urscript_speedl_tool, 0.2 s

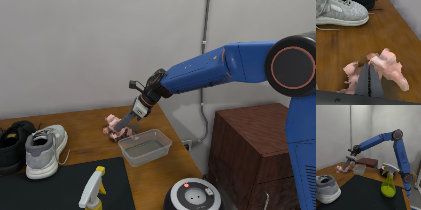R -157 532 839, -67 74 5, 7 0 100, 3. Camera 562, 1 45 89, 100 -1 0

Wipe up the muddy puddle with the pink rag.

speedl(in_tool([0.101, 0.046, 0.092, 0.00, 0.00, 0.00]), a=5)
rq_move(245)
